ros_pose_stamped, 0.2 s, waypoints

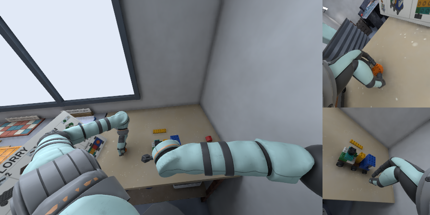R 297 187 170, 0 0 -100, 94 35 0, 0, tips 13 31 105, 14 47 106, 5 36 62. L 204 482 14, 0 1 -100, 74 67 0, 16, tips 14 -19 91, 14 -59 91, 5 -38 54. Base. Head 40 35. Camera 104 60 622, 58 52 -63, 64 -77 -5
right_pose: {position: {x: 0.2974, y: 0.1872, z: 0.1698}, orientation: {x: -0.571, y: -0.821, z: 0.001, w: 0.000}}
right_gripper: {position: 0.0000}
right_thumb: {thumb_x: 0.0132, thumb_y: 0.0309, thumb_z: 0.1046}
right_index: {index_x: 0.0138, index_y: 0.0474, index_z: 0.1058}
right_middle: {middle_x: 0.0051, middle_y: 0.0362, middle_z: 0.0624}
left_pose: {position: {x: 0.2038, y: 0.4824, z: 0.0143}, orientation: {x: -0.405, y: -0.914, z: -0.003, w: 0.000}}
left_gripper: {position: 0.0163}
left_thumb: {thumb_x: 0.0139, thumb_y: -0.0192, thumb_z: 0.0906}
left_index: {index_x: 0.0141, index_y: -0.0586, index_z: 0.0912}
left_middle: {middle_x: 0.0054, middle_y: -0.0375, middle_z: 0.0542}
base: {forward: 0.0000, left: 0.0000, turn_left: 0.000}
head: {pan: 0.698, tilt: 0.612}

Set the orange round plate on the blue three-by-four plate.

right_pose: {position: {x: 0.2978, y: 0.1874, z: 0.1694}, orientation: {x: -0.571, y: -0.821, z: 0.001, w: 0.000}}
right_thumb: {thumb_x: 0.0130, thumb_y: 0.0302, thumb_z: 0.1050}
right_middle: {middle_x: 0.0051, middle_y: 0.0362, middle_z: 0.0625}
left_pose: {position: {x: 0.2053, y: 0.4812, z: 0.0505}, orientation: {x: -0.405, y: -0.915, z: 0.001, w: 0.003}}
left_gripper: {position: 0.0128}
left_thumb: {thumb_x: 0.0139, thumb_y: -0.0211, thumb_z: 0.0896}
left_index: {index_x: 0.0141, index_y: -0.0552, index_z: 0.0901}
left_middle: {middle_x: 0.0054, middle_y: -0.0375, middle_z: 0.0552}
